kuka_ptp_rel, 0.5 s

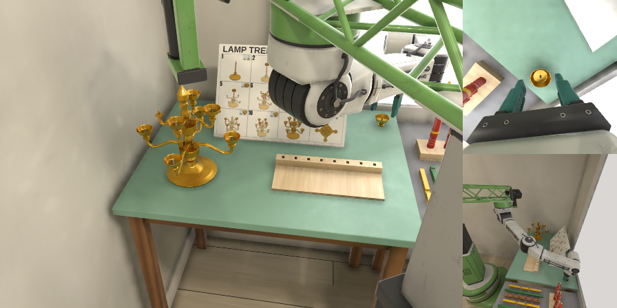R joints 76 79 -95 42 -94 78 -154, 736 -500 62, 0 0 -100, 87 50 0, 60. Torso joints 410. Base. Camera -251 315 765, 78 -23 -59, -31 -95 -4

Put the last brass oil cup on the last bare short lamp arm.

PTP_REL {A1 -1.39, A2 -1.94, A3 -0.34, A4 -3.24, A5 -0.32, A6 -1.90, A7 -1.62}
